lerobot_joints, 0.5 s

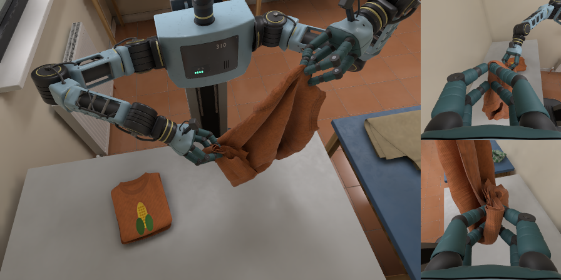R joints 120 64 -110 120 123 -38 65, 469 -74 1140, 30 75 -60, 94 -35 2, 2, tips 16 -6 131, 19 12 132, -19 8 132, -19 -8 131. L joints 85 45 -27 94 112 -86 62, 470 139 1381, 30 -86 -42, -94 -21 -26, 0, tips 19 4 132, 19 -11 132, -19 -8 132, -19 7 132. Torso joints 715. Base. Camera 810 -125 1753, -53 7 -84, 23 97 -6
{"right_j1.pos": 119.9, "right_j2.pos": 63.6, "right_j3.pos": -110.0, "right_j4.pos": 120.3, "right_j5.pos": 122.8, "right_j6.pos": -38.5, "right_j7.pos": 65.4, "right_grip.pos": 2, "right_thumb_x.pos": 16.3, "right_thumb_y.pos": -6.4, "right_thumb_z.pos": 131.2, "right_index_x.pos": 18.6, "right_index_y.pos": 12.1, "right_index_z.pos": 131.8, "right_middle_x.pos": -18.6, "right_middle_y.pos": 8.3, "right_middle_z.pos": 131.9, "right_ring_x.pos": -18.6, "right_ring_y.pos": -7.7, "right_ring_z.pos": 131.1, "left_j1.pos": 85.3, "left_j2.pos": 45.4, "left_j3.pos": -27.4, "left_j4.pos": 94.2, "left_j5.pos": 111.7, "left_j6.pos": -86.1, "left_j7.pos": 61.9, "left_grip.pos": 0, "left_thumb_x.pos": 18.7, "left_thumb_y.pos": 3.9, "left_thumb_z.pos": 132.1, "left_index_x.pos": 18.6, "left_index_y.pos": -11.1, "left_index_z.pos": 132.0, "left_middle_x.pos": -18.6, "left_middle_y.pos": -7.9, "left_middle_z.pos": 132.1, "left_ring_x.pos": -18.6, "left_ring_y.pos": 6.8, "left_ring_z.pos": 132.1, "t1.pos": 714.9, "forward.pos": 0.0, "left.pos": 0.0, "turn_left.pos": 0.0}

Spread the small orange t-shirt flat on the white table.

{"right_j1.pos": 120.0, "right_j2.pos": 63.6, "right_j3.pos": -110.0, "right_j4.pos": 120.2, "right_j5.pos": 122.8, "right_j6.pos": -38.6, "right_j7.pos": 65.5, "right_grip.pos": 48, "right_thumb_x.pos": 18.4, "right_thumb_y.pos": -37.1, "right_thumb_z.pos": 130.4, "right_index_x.pos": 18.6, "right_index_y.pos": 36.6, "right_index_z.pos": 130.4, "right_middle_x.pos": -18.6, "right_middle_y.pos": 37.3, "right_middle_z.pos": 130.3, "right_ring_x.pos": -18.6, "right_ring_y.pos": -37.5, "right_ring_z.pos": 130.6, "left_j1.pos": 85.3, "left_j2.pos": 45.4, "left_j3.pos": -27.3, "left_j4.pos": 94.2, "left_j5.pos": 111.7, "left_j6.pos": -86.1, "left_j7.pos": 61.9, "left_grip.pos": 0, "left_thumb_x.pos": 18.6, "left_thumb_y.pos": -25.6, "left_thumb_z.pos": 111.4, "left_index_x.pos": 18.6, "left_index_y.pos": 30.1, "left_index_z.pos": 101.3, "left_middle_x.pos": -18.6, "left_middle_y.pos": 32.7, "left_middle_z.pos": 99.5, "left_ring_x.pos": -18.6, "left_ring_y.pos": -33.3, "left_ring_z.pos": 99.7, "t1.pos": 715.0, "forward.pos": 0.0, "left.pos": 0.0, "turn_left.pos": 0.0}
